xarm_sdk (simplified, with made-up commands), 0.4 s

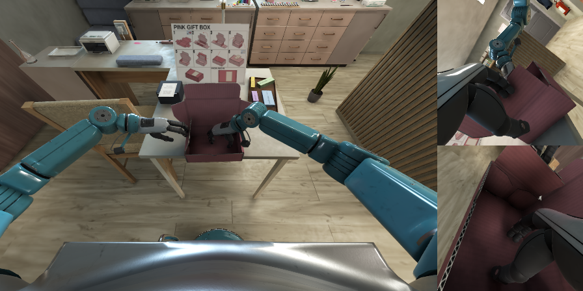R 516 -9 797, 1 0 -100, 34 94 1, 61, tips 16 11 124, 21 87 125, 4 87 125. L 489 157 883, 22 -48 -85, -3 87 -50, 57, tips 15 -11 125, 21 -81 125, 4 -84 126. Base. Head 0 56. Camera 148 0 1323, 56 0 -83, 0 -100 0
right.set_servo_cartesian([516.3, -9.3, 797.0, 179.7, 0.4, 160.0])
right.set_gripper_position(538)
right.move_thumb(15.5, 11.0, 123.9)
right.move_index(21.1, 86.7, 125.5)
right.move_middle(4.4, 86.8, 124.9)
left.set_servo_cartesian([489.0, 157.1, 882.9, -149.8, 10.1, -172.0])
left.set_gripper_position(501)
left.move_thumb(15.2, -10.8, 124.6)
left.move_index(21.1, -81.0, 125.2)
left.move_middle(4.1, -83.7, 125.7)
base.move(0.0, 0.0, 0.0)
head.move(0.1, 55.9)

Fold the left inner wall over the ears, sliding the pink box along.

right.set_servo_cartesian([514.1, -13.9, 781.9, 180.7, 0.2, 160.0])
right.set_gripper_position(576)
right.move_thumb(15.5, 7.9, 124.7)
right.move_index(21.1, 87.5, 125.7)
right.move_middle(4.4, 87.0, 125.0)
left.set_servo_cartesian([497.5, 143.0, 866.9, -158.5, 9.2, -174.6])
left.set_gripper_position(511)
left.move_thumb(15.4, -10.2, 124.6)
left.move_index(21.2, -84.5, 126.2)
left.move_middle(4.5, -82.6, 125.5)
base.move(-0.1, 0.0, 0.0)
head.move(0.0, 55.9)
